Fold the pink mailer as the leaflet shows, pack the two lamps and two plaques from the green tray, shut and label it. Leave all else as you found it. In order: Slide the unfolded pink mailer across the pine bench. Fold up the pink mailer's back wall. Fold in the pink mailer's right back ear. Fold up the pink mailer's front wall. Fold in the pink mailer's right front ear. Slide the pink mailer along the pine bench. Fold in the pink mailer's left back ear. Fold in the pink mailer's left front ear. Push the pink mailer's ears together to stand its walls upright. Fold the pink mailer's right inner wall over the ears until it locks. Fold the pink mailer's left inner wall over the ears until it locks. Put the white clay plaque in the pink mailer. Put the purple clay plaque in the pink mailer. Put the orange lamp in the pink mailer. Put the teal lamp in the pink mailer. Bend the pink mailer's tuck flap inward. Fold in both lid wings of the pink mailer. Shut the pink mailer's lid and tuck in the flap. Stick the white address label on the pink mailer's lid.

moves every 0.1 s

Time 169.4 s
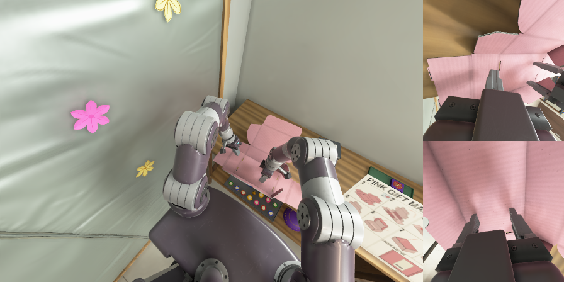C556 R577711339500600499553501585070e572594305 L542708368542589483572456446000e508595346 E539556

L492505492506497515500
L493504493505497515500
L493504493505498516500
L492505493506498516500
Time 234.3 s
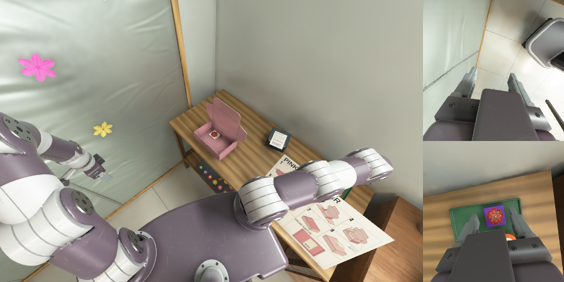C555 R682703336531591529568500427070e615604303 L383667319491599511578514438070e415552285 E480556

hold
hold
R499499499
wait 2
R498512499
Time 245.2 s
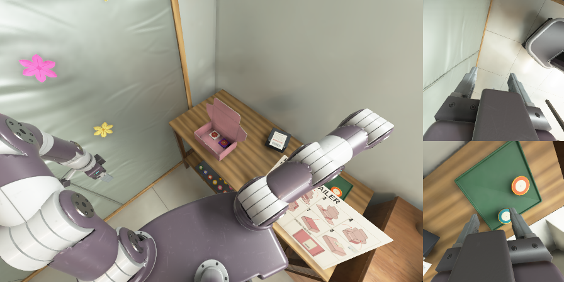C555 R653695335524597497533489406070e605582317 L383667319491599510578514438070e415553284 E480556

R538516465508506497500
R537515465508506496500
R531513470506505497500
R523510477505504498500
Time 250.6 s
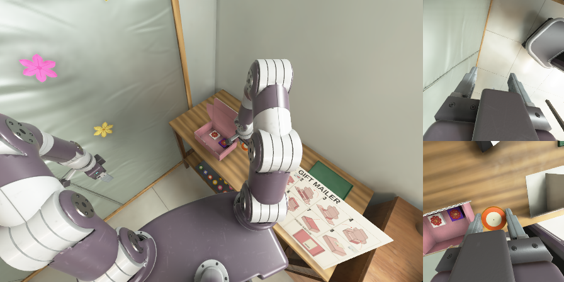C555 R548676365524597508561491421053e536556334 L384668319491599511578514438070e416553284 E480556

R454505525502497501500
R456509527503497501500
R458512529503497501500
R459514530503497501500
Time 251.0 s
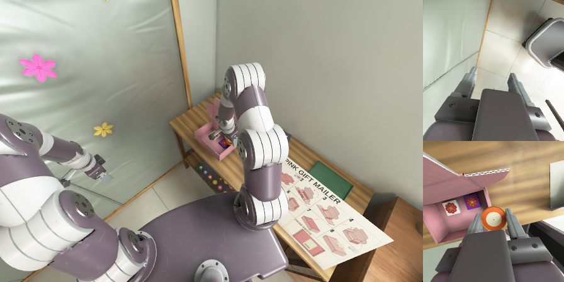C555 R529680376523597511564494423053e524562339 L384668319491599511578514438070e416553284 E480556

R459515531503497501500
R460516531503497501500
R461517531504498501500
R462518532504497501500
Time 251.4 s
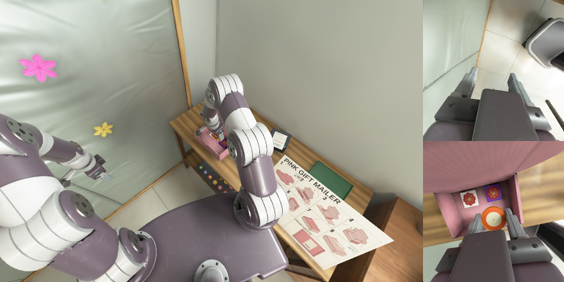C555 R511687389522596516566497425053e513574344 L384668319491599511578514438070e416552284 E480556

R466516529504497500500
R472514524503498500500
R481509516
R491503507502499501500
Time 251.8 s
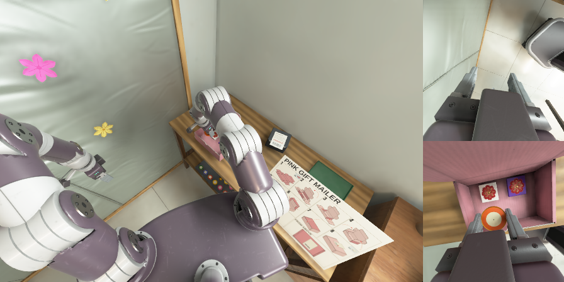C555 R499693399522596519568499427053e507586346 L384668319491599511578514438070e416552284 E480556

hold
hold
R501499499
R501509500
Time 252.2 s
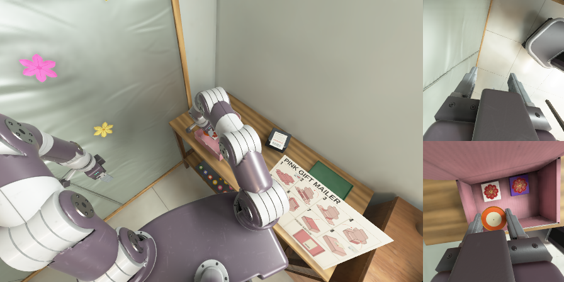C555 R498693400521596521569500428053e506586347 L384668319491599511578514438070e416552284 E480556

R500525501
R500536501
R500538500
R500532499
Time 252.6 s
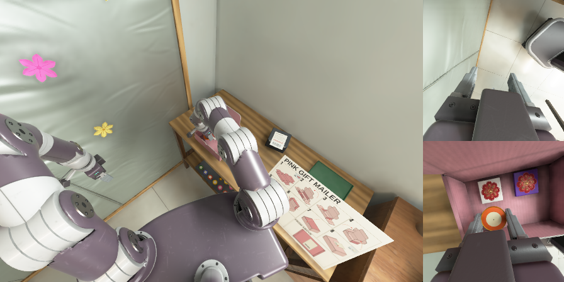C555 R498707400521596520569500427053e505599349 L384668319491599511578514438070e416552284 E480556

R500521499
R501511499
R501504499
R501501499500500500518
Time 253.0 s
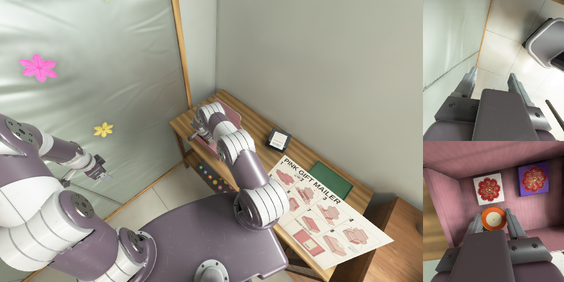C555 R498714400521596521569500427053e505605349 L384668319491599511578514438070e416552284 E480556

hold
hold
hold
R500487499
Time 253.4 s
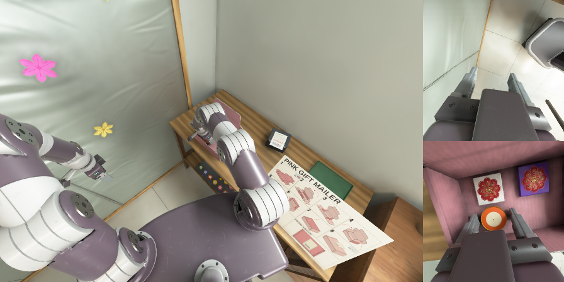C555 R498714400521596520569500427071e505605349 L384668319491599511578514438070e416552284 E480556

R500466499
R505453496
R513453490499501500500
R523463482
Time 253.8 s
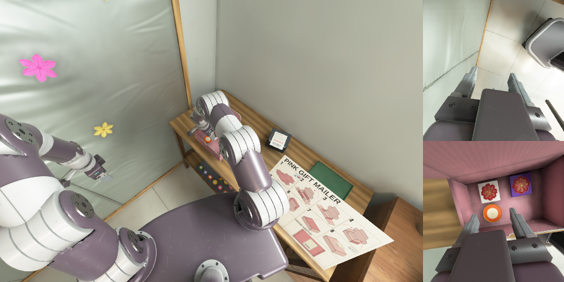C555 R500697399521596521569500427071e507588347 L384668319491599510578514438070e416552284 E480556

R533476474499502499500
R540485469499503499500
R541489466499504499500
R540489463499505499500
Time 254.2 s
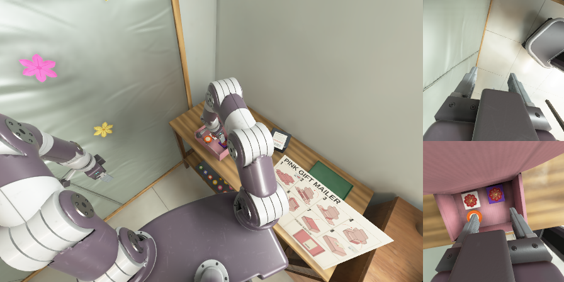C555 R515689387522596519566500425071e515574343 L384668319491599510578514438070e416552284 E480556

R538488461499506498500
R537488460499507498500
R535487459499508498500
R537487461499509498500
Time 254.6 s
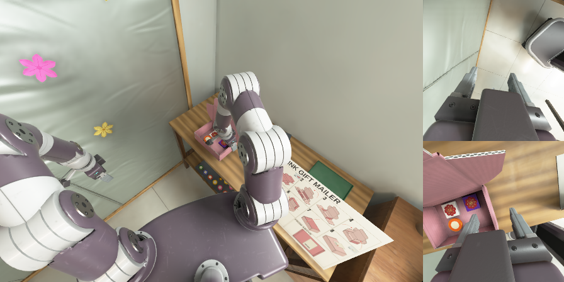C555 R531684371526595516559498419071e524565335 L384668319491599510578514438070e416553284 E480556

R541488465499511498500e522485487
R545490473498513499500
R549491483498514499500
R552493492498514499500
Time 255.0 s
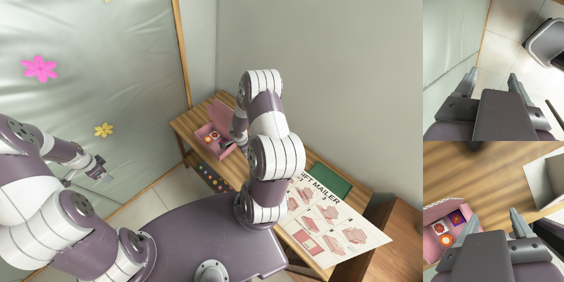C555 R547681361529595511546496411071e535560331 L384668319491599511578514438070e416553285 E480556

R553494500499514499500
R553496505499514499500
R552497509498514499500
R552499508499515499500
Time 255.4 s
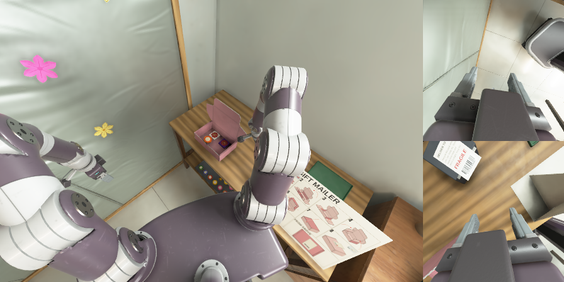C555 R572679363530595502524494403071e550560335 L384668319491599511578514438070e416553284 E480556

R552503502500515499500
R552506495500515499500
R551508488500516499500
R549510482501516499500
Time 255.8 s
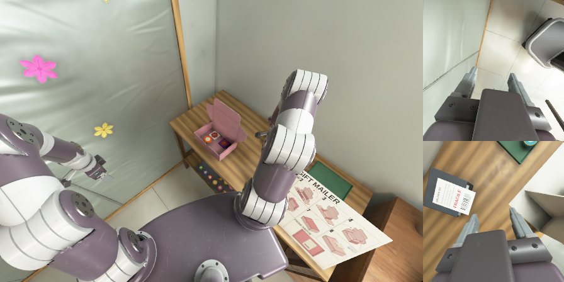C555 R592681362530595495504494400071e564565336 L384668319491599511578514438070e416553284 E480556

R546512479502515499500
R544514476502515499500
R543515472501515499500
R542515470501515499500
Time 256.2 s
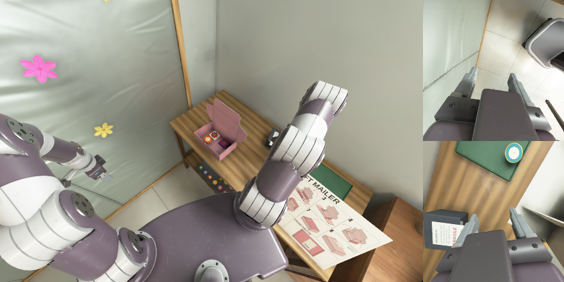C555 R614688352528595490479496402071e578572332 L384668319491599511578514438070e415553284 E480556

R540515469501515499500
R538516468502514499500
R538516466502514499500
R537517465501514499500e530518483 Le500500499
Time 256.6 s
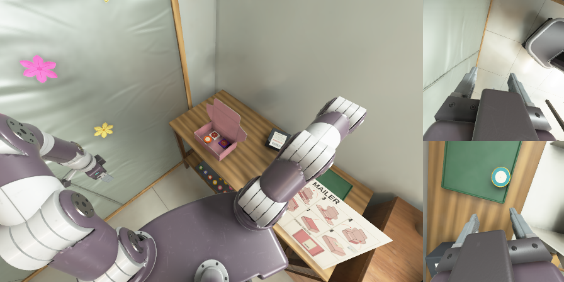C555 R631695339525596486458498409071e591579325 L384668319491599511578514438070e415553284 E480556

R536517465501514499500
R532516468501512498500
R526513473501510498500
R517507481501507499500
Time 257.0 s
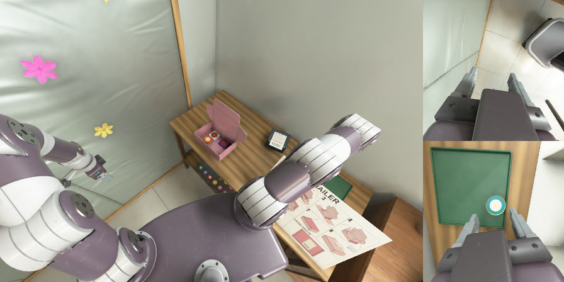C555 R644703326524596483443500418071e602587318 L383668319491599511578514438070e415553284 E480556

R508502491
hold
R500499499
hold
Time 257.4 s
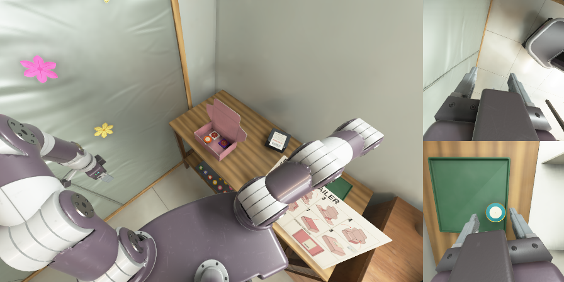C555 R647704324523596483440500420071e603588317 L384668319491599510578514438070e415553284 E480556

hold
hold
R499498499
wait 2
R499499499
hold
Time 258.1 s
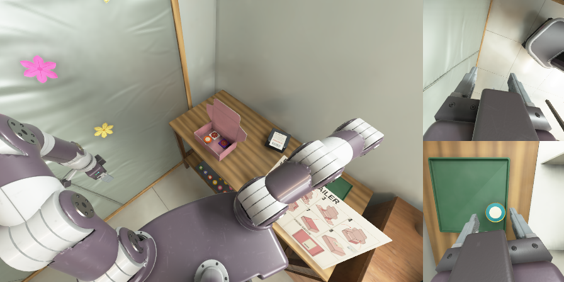C555 R647703324524596483440500420071e603588317 L384668319491599510578514438070e415553284 E480556

R499501499
R500512497
R500523496
R500522496
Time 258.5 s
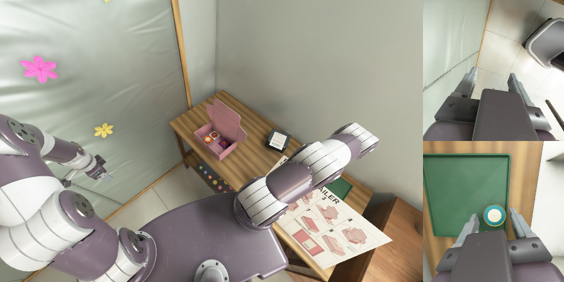C555 R647710323523596483440500420071e604593317 L384668319491599511578514438070e415553284 E480556

R500514498
R499506499
R499502499
hold
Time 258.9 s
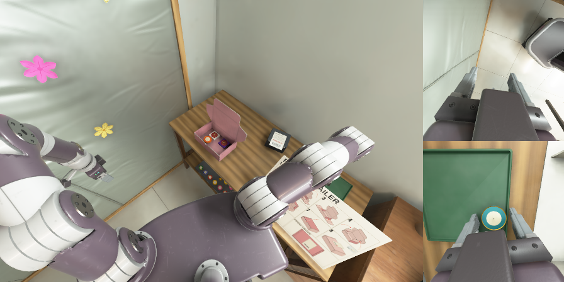C555 R647713323523596483440500420071e605597317 L383668319491599510578514438070e415553284 E480556

hold
hold
R499499500500500500460
R499499499500500500460
R500498499500500500460
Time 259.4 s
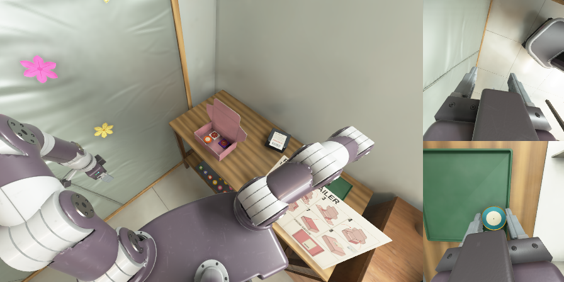C555 R647713323523596483440500420052e605597317 L384668319491599510578514438070e415553284 E480556

R500498499500500500490
R496488503500499500490
R489470511500497500490
R482462520500495501500
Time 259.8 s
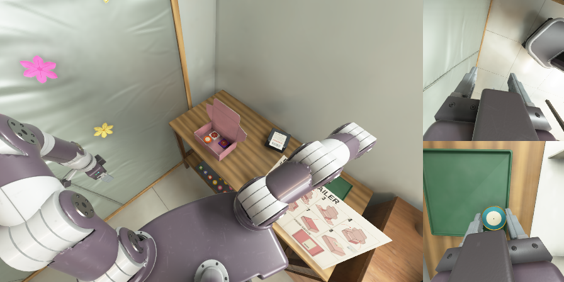C555 R646710324524596483441500419052e602591318 L383668319491599510578514438070e415553284 E480556

R474466528500493502500
R470473534500491502500
R468479537500490502500
R466484537500490502500
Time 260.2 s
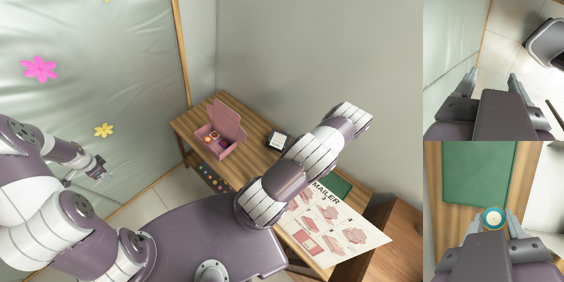C555 R635696337524596486451499413052e593580325 L384668319491599510578514438070e415553284 E480556

R464486537501490502500
R461487535501489502500
R458489531500488502500
R455490526500488502500
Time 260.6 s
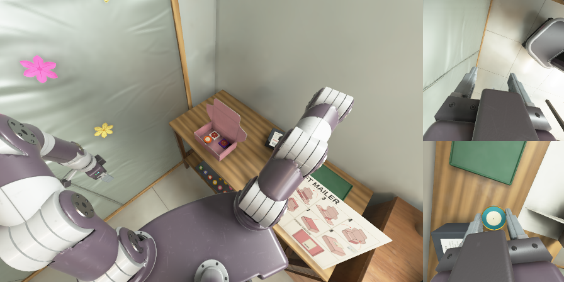C555 R616690354524596490468498405052e581574333 L384668319491599510578514438070e415553284 E480556

R452492521500488502500
R450493514500488501500
R448495508500487501500
R447497503500487501500
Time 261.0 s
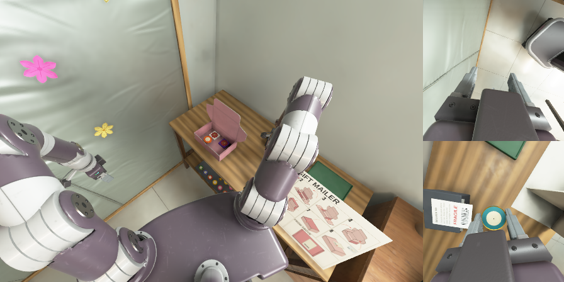C555 R595687361525597495486498401052e567570337 L384668319491599510578514438070e416553284 E480556

R446499498500487501500
R446499495500487501500
R447499494500487501500
R447500493500486501500
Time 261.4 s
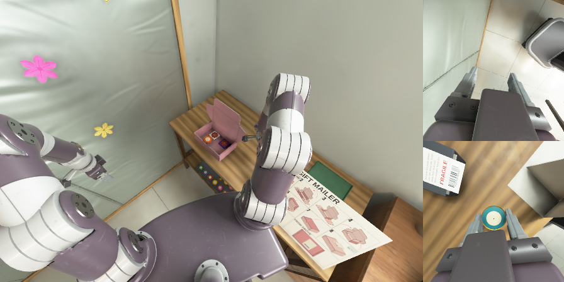C555 R572687360526597499506498400052e552567336 L384668319491599510578514438070e416553284 E480556

R447501492500485502500e465496499 Le500500499
R448502493501484502500e465498498
R448503497501484501500e464500497
R449504505501483501500
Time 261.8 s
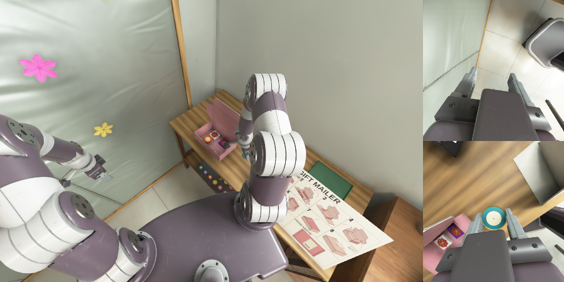C555 R549687358524597506529499404052e536565334 L384667319491599510578514438070e416553284 E480556

R451505515501483501500
R455506525501483500500
R458507532502484499500
R460507535502485499500
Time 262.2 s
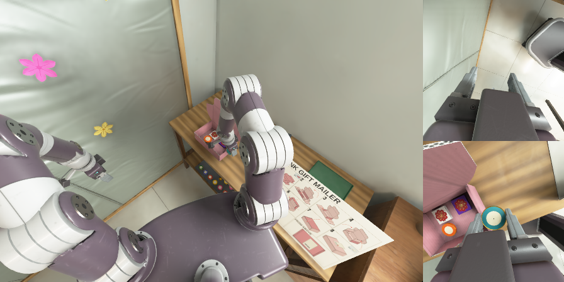C555 R529690368523596514551500414052e523569337 L384667319491599511578514438070e417553284 E480556

R462507537501485499500
R467506535501487499500
R474505530502489500500
R483503520502492500500
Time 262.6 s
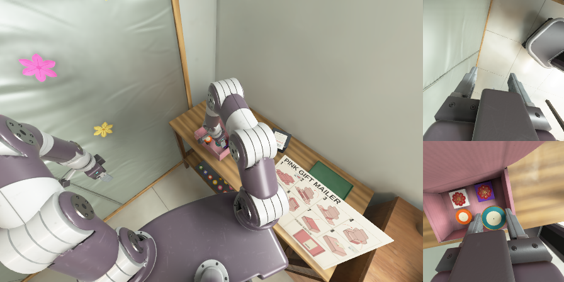C555 R515693382522596519567500425052e514575342 L384667319491599511578514438070e417553283 E480556

R492501509
hold
hold
hold
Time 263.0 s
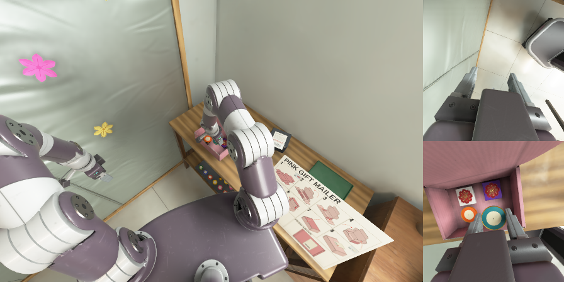C555 R512693384521596521569500427052e513577342 L384667319491599511578514438070e417553283 E480556

hold
hold
R502499499
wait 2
R501500499
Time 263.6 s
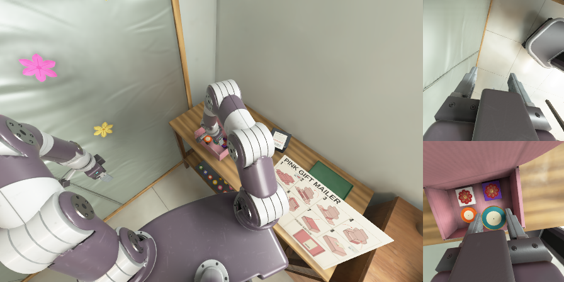C555 R513693384521596521569500427052e513577342 L384667319491599511578514438070e417553283 E480556

hold
R501502499
R501514499
R501528499500499500500
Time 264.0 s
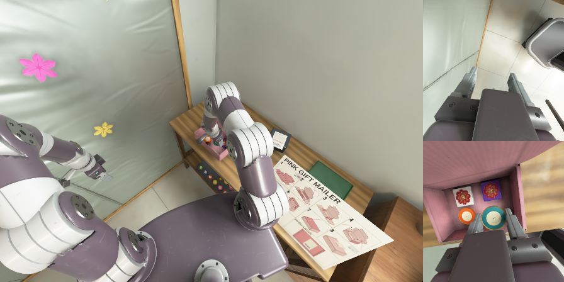C555 R513698384521596520569500427052e513579343 L384667319491599511578514438070e417553284 E480556

R501536499
R501536499
R501526499
R500515499
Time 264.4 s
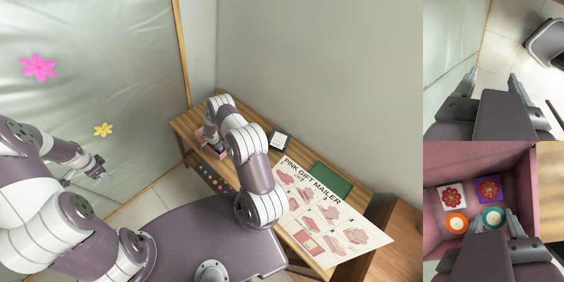C555 R513710384521596520569500428052e512592346 L384667319491599510578514438070e417553283 E480556

R500507499
R500502499500500500518
hold
hold
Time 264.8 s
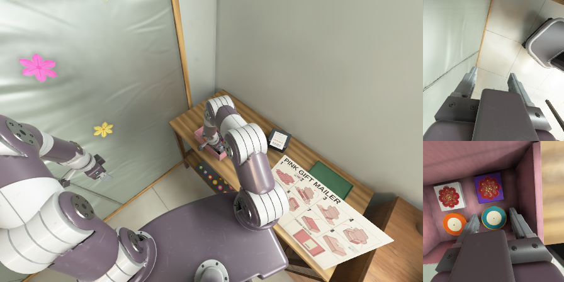C555 R513713384521596520569500428070e512594346 L384667319491599511578514438070e417553283 E480556

hold
R501496499
R501478499
R500458499
R497453496499497501497e502456494 Le500502501
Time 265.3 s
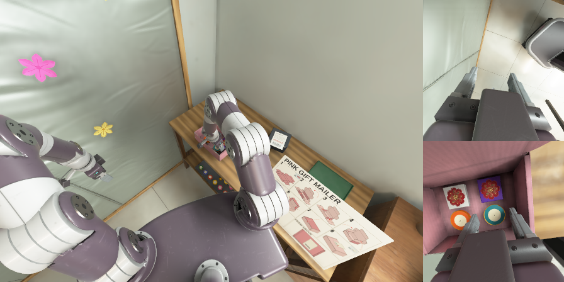C555 R513703384521596521569500428070e512586344 L384667319491599510578514438070e417553283 E480556

R494459491497493501492
R490471486495489502500
R487482483494485503494 L503498500
R485488482493484503500 L518493504501502500500
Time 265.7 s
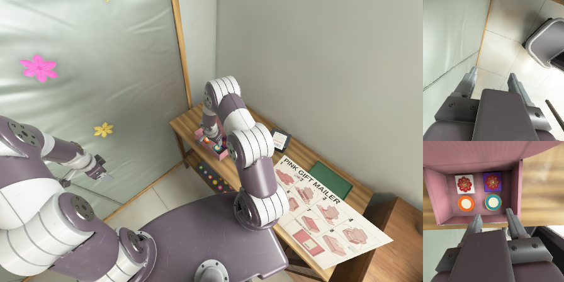C555 R509691379515597518580499440056e512572341 L384668319491599510578514438070e417553283 E480556

R485489481493483502494 L534488508502504500500
R485489480493483503500 L542486510502505500500
R486490481493485503500 L543486511502505500500
R491494488495490502500 L543486511502505500500
